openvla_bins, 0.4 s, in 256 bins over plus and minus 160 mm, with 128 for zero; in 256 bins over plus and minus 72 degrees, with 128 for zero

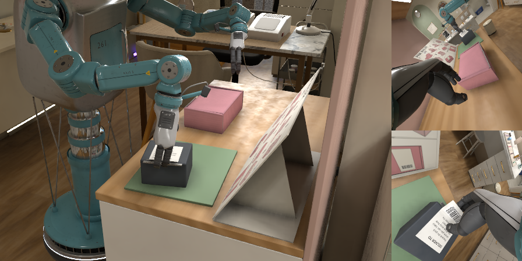R -80 60 1082, -16 60 78, -13 77 -62, 35, tips 15 22 124, 21 72 125, 4 73 125. L 143 -226 1588, -2 96 27, 3 -27 96, 36, tips 15 -21 125, 21 -72 125, 4 -72 125. Base. Camera 1486, 1 -88 -47

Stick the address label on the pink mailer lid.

128 127 126 128 128 128 66 128 131 128 128 124 128 128 124 128 128 128 128 128 128 128 95 128 128 128 128 128 128 128 128 128 128 128 128
